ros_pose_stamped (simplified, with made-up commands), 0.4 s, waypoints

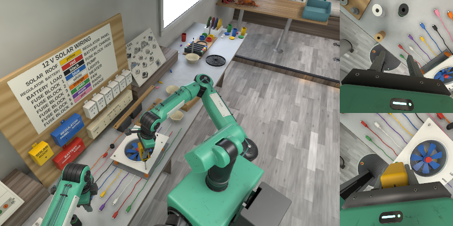R 448 18 234, 9 23 -97, 92 -38 0, 42. L 409 334 253, 0 0 -100, 76 -65 -1, 56. Base. Camera -97 416 1160, 48 -52 -70, -73 -68 1
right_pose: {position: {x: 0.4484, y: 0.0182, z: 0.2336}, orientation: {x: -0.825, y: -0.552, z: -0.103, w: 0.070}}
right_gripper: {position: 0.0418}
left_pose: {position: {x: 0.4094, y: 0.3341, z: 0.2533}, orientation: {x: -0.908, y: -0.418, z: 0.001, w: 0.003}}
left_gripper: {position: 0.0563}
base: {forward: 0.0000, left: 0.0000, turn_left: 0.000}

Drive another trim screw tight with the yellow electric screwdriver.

right_pose: {position: {x: 0.4673, y: 0.0252, z: 0.2563}, orientation: {x: -0.820, y: -0.558, z: -0.106, w: 0.071}}
right_gripper: {position: 0.0316}
left_pose: {position: {x: 0.4085, y: 0.3340, z: 0.2535}, orientation: {x: -0.908, y: -0.418, z: 0.000, w: 0.003}}
base: {forward: 0.0001, left: -0.0001, turn_left: 0.000}
